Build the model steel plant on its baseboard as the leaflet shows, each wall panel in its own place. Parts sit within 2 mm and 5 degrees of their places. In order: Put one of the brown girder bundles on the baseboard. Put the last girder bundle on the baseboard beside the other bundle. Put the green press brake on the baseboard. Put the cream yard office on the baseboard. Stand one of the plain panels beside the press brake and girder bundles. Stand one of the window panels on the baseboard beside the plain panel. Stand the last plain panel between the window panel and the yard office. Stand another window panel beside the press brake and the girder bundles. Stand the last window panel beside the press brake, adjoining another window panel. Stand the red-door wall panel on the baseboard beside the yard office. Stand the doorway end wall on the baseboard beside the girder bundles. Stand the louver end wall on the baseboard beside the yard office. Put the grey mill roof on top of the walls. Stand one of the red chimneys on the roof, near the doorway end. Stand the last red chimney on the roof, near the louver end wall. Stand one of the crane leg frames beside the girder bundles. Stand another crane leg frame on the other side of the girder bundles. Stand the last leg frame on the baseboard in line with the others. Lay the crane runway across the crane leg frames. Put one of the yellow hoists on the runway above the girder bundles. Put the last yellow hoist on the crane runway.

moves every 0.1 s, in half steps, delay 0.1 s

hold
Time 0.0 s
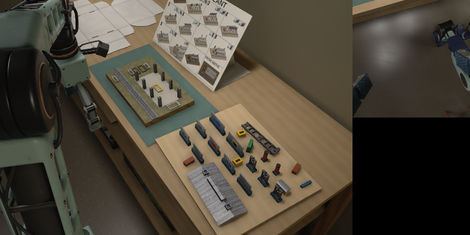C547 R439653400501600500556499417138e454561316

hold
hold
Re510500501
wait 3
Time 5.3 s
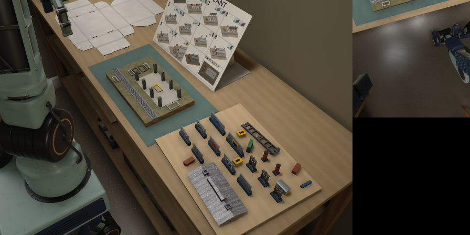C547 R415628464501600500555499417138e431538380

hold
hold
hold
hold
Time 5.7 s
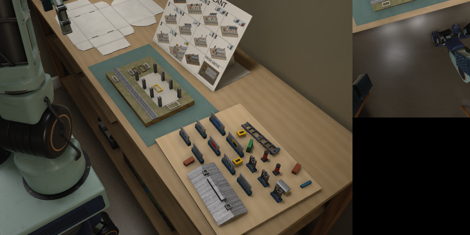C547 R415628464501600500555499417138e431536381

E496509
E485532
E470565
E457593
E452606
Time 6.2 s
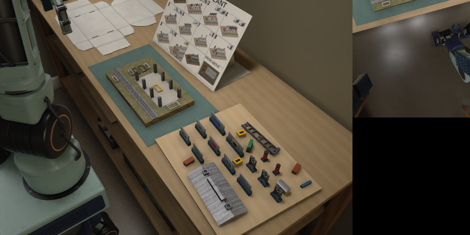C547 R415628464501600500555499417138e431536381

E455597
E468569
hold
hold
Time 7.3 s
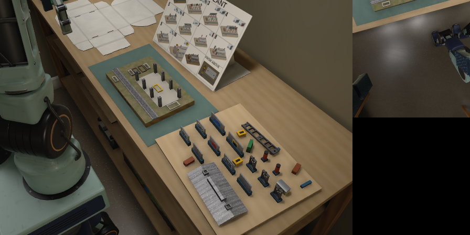C547 R415628464501600500555499417138e431536381

R523504516501494503500
R542506524501488505500
R558508531503484506500
R573510537505482507500
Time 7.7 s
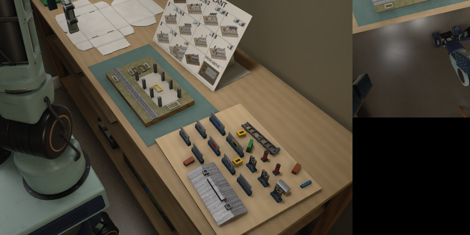C547 R420629467498600500559501420138e433537383

R588512539505480507500
R606514540507476508500
R621518534509474508500
R629518528511474504500e537512524
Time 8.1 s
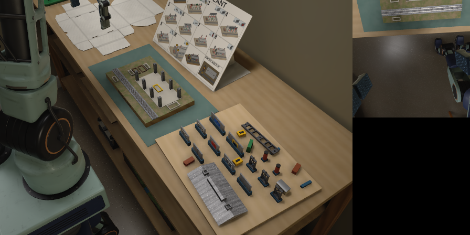C547 R438631475492600502571508430138e439539389

R636518520512474502500e538514522
R637520514513474501500e542516519
R636522504514476499500e543516513
R625520495514478496500e542514508
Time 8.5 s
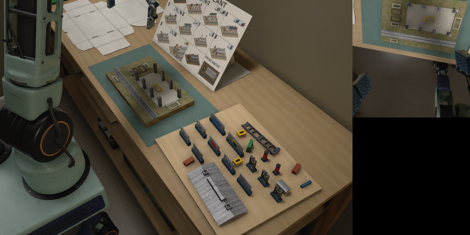C547 R467635480487599509583516447138e449542394

R614518489510480494500e538514506
R596516486508484493500e530512503
R575512485507488495500e523508499
R555508488506492494500
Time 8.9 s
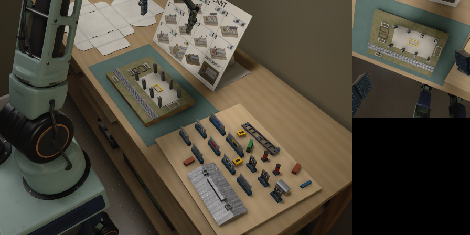C547 R492639478487598515591518461138e457546396

R531504495
R511502497501498498500
hold
hold
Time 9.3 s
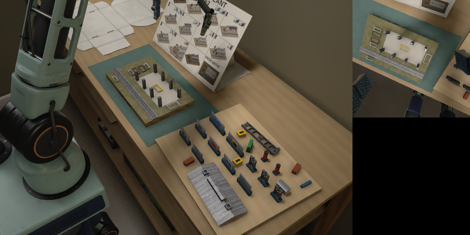C547 R500641476488598517592517466138e460547396

hold
Re493500505
Re481500512
R499500502e476500518
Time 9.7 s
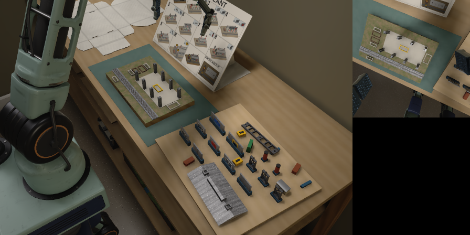C547 R500641476488598517593517466138e460546396

Re476500518
Re476500518
Re475502520
Re475502520
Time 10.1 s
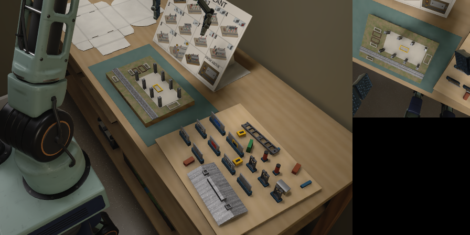C547 R500641476488598517592517466138e455547400

Re475504520
R501502487499502497500
R503502467499504497500
R507500439499510497500
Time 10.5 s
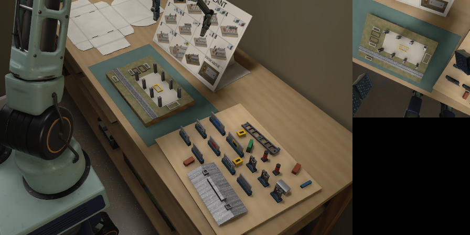C547 R500641475489598517592516465138e449547403

R509502415498514496500
R507502403499518495500
R509502395499518495500
R509504392497518494500
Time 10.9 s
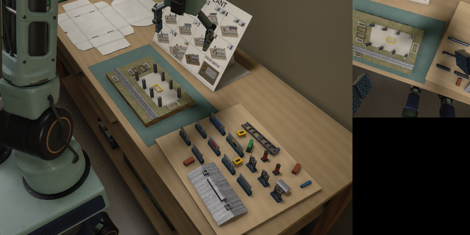C547 R502641456494598518588513455138e446541392

R509504392496518495500
R509504392496520495500
R510504393496520495500
R509504395496518495500
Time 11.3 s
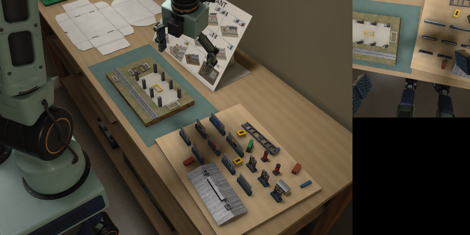C547 R504642432501599517581509442138e440536375

R509504392497518494500
R508504394497518494500
R508504394496518495500
R510504398496518495500e475502439
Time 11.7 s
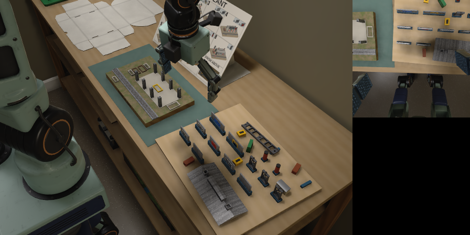C547 R505643409507599515573505432138e434534360

R509504399496518495500e475504442
R506502416496514495500
R506502437497512498500
R504502465
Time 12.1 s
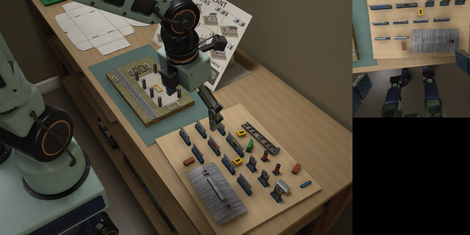C547 R507644389512598513564502424138e428535347

R502500488498502499500
hold
hold
R502500501497500501460
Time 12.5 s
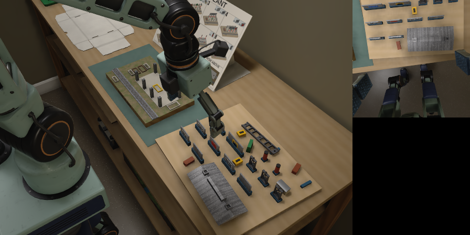C547 R507644386513598512563501422138e427535346

R501496503499500502460
R499498506500500500460
R499524513499502502460
R498554520494502506460
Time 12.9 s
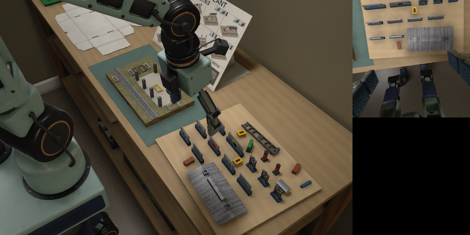C547 R507644387513599511563501422113e427535346

R498578529493502508460
R496592532494504506460
R496596532494504506460
R497596533494502506460
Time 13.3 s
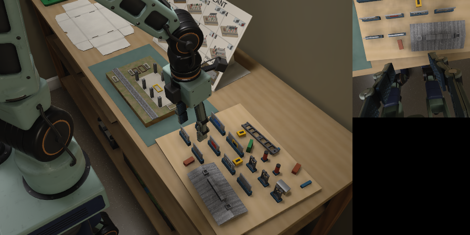C547 R506662393507600506561500421055e438534364

R497598533494502506500
R496594532494504506500
R496592532496504507500
R498586529497502505500
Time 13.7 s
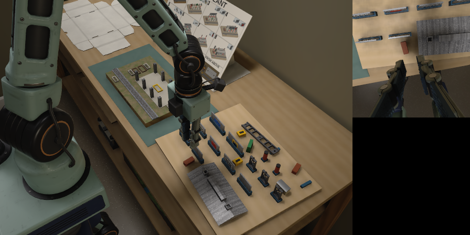C547 R505683400502600500559499419022e452541388

R497566517
R498546508
R501524503
R501512503
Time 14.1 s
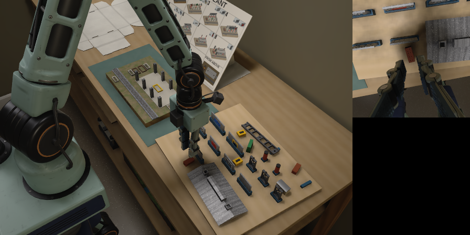C547 R505696404500600499559499419022e463549398

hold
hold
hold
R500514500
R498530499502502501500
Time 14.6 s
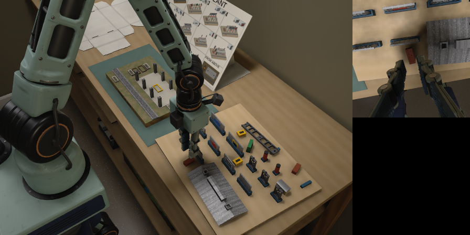C547 R505697404500600500559500419022e464550399

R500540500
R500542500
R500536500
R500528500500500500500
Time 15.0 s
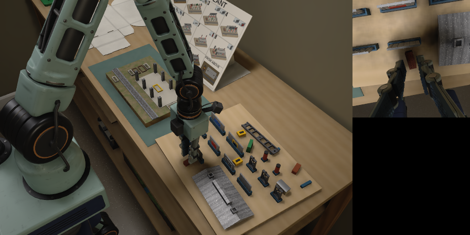C547 R505705404500600500558500418022e471554400

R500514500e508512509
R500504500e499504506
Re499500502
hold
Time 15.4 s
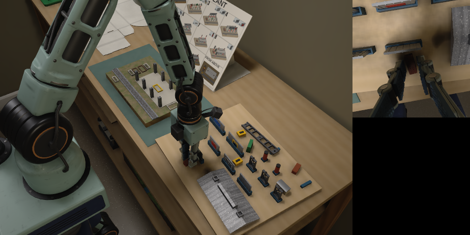C547 R505709404500600500558500418022e474557402

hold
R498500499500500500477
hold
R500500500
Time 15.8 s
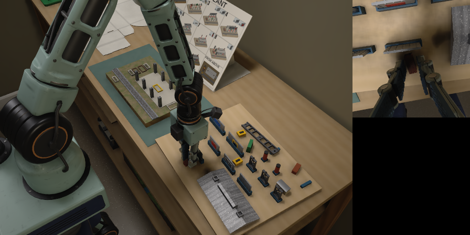C547 R505709404500600500558500418019e474557402

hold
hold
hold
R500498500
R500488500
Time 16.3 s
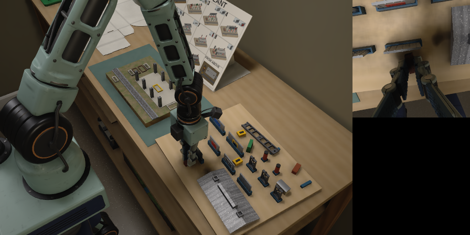C547 R505709404500600500558500418013e474557402

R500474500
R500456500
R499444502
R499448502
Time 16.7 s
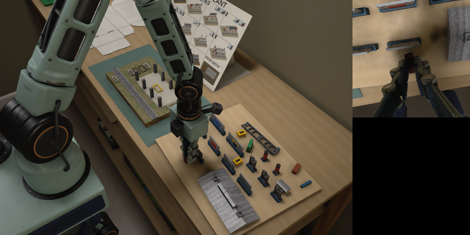C547 R505703404500600501558501418013e469553400

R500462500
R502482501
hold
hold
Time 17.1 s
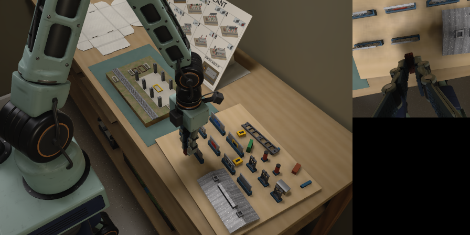C547 R505695404500600500558500418013e462548398

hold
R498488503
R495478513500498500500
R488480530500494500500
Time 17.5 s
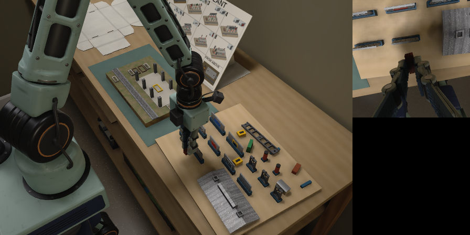C547 R505694404500600500558500418013e461548398

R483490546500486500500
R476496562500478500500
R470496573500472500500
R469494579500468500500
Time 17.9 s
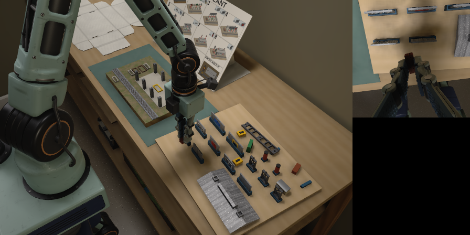C547 R501691414500600500566500425013e456547400

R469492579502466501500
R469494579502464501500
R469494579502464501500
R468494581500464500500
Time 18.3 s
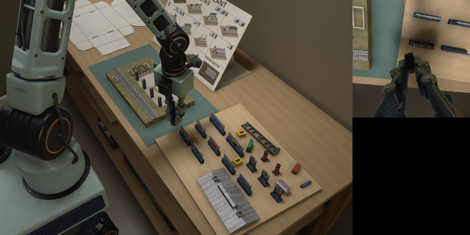C547 R495690431500600500583500444013e451548405

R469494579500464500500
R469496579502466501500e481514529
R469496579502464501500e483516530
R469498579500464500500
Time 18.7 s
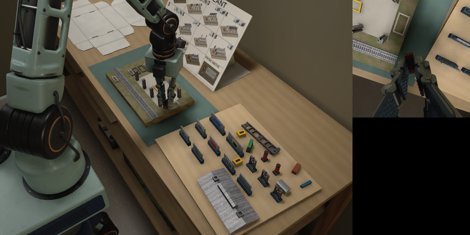C547 R488688448500600500595500468013e447551410

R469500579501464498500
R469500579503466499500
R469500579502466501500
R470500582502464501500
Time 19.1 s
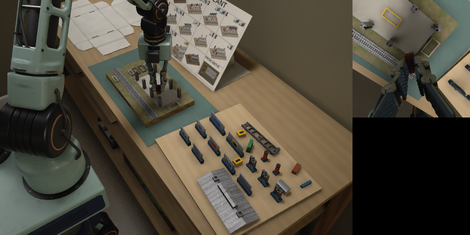C547 R481688465500600500600500495013e445555417

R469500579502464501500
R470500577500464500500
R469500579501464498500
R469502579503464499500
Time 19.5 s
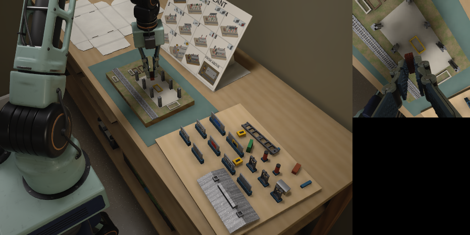C547 R474688483500600499598501522013e444561424

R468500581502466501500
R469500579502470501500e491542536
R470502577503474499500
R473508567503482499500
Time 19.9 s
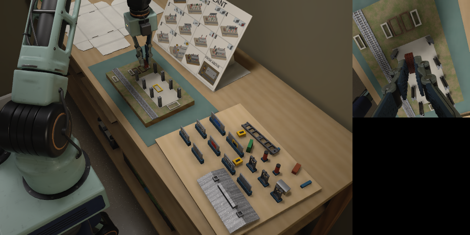C547 R467688500500600499589501546013e443570432

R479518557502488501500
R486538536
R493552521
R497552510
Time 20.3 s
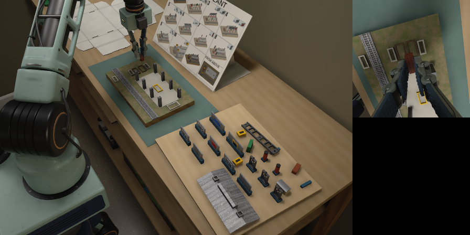C547 R463692512500600499584501555013e442580439

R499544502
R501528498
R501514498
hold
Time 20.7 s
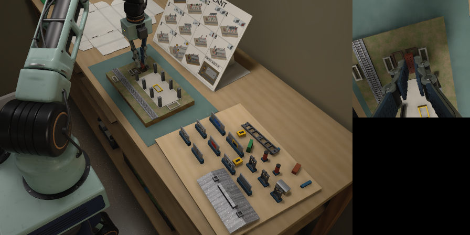C547 R462702513499600500584501555013e443585441

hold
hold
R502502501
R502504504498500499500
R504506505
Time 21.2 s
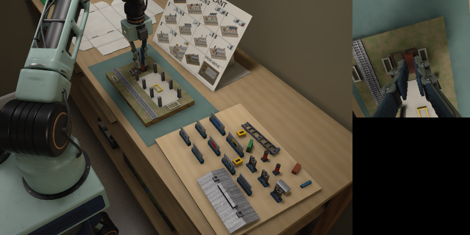C547 R463703513500600500584500555013e443586442

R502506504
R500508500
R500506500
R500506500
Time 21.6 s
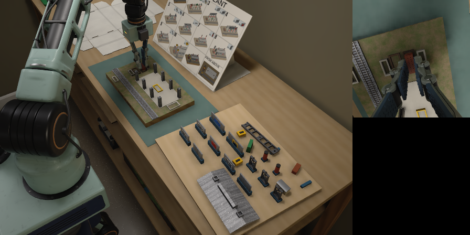C547 R463704514500600499584500555013e443588442

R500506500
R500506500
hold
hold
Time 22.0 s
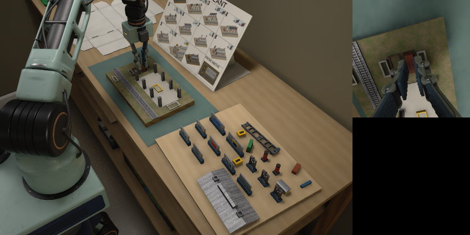C547 R463705514500600500584500555013e443588443

R500502500500500500510
R500502500500500500507
hold
hold
R500490500
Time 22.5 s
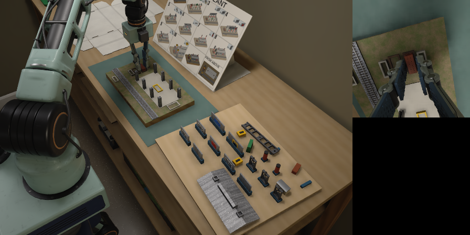C547 R463705514500600500584500555020e443588443

R500470500
R501452498
R505438496
R516442484500500500523
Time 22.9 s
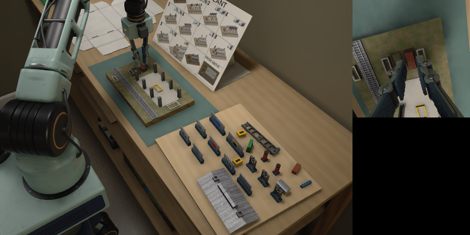C547 R463699514500600500584500555020e443585441

R535458467
R553478447
R566490436498498499500e526464471
R576498428498496499500e531468469
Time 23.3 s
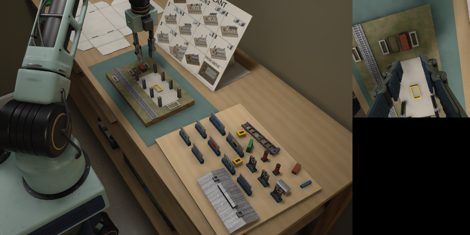C547 R470690507500600500584500555041e446575435

R577500426500496500500e538470466
R577500426500496500500e539474467
R577498426500494500500e539478467
R577500426497494501500
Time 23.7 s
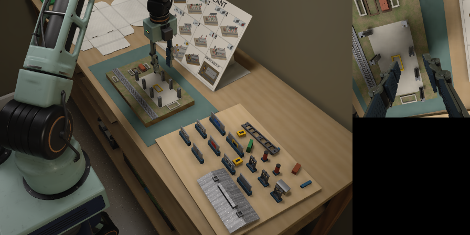C547 R487690491500600500582500557043e454568428

R577500426498494499500
R577500426
R578500425500496500500
R577502426500494500500
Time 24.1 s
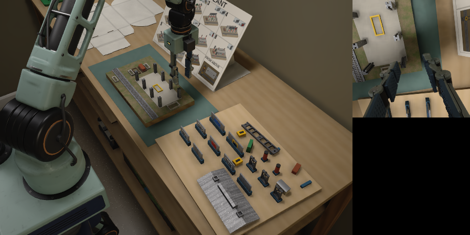C547 R503690475500600500580500560043e463565420

R577502426498494499500
R577502426498494499500
R577504426500494500500e539502472
R577506426500494500500
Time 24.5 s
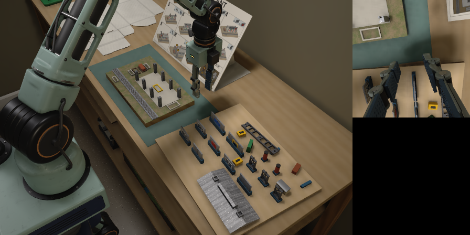C547 R520690459500600500577500564043e472563412

R577504426
R577504426498496499500
R577504426498494499500
R576504424500494500500
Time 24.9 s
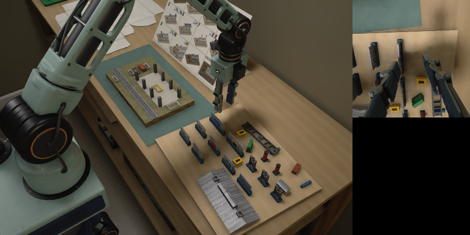C547 R537691443500600500574500567043e481565405

R575504425500494500500
R577504426501494498500
R576504428501496498500
R575504425498496499500e538526469
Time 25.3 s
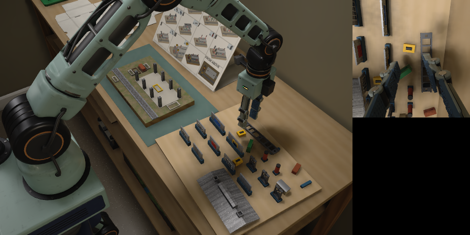C547 R553692427499600500571500570043e491568396

R577504426498494499500e537530471
R576504428500494500500e538532466
R575504425501496498500
R570504430501496498500
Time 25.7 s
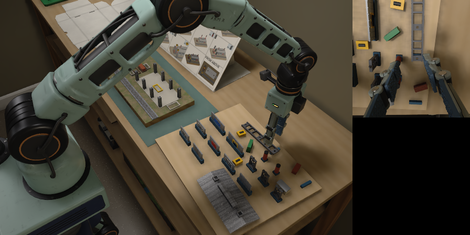C547 R570693411499600500568501573043e500575389

R560506442
R545510457
R526522475
R509524492
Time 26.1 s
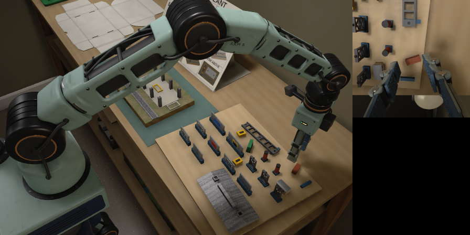C547 R583694398499600501567500574043e508583381

R503518499
hold
R500502500
hold
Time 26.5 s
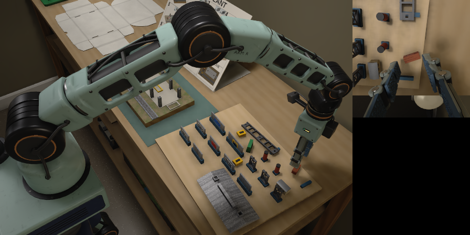C547 R584698396499600500567500574043e509586381

hold
hold
R500488500
R500478500
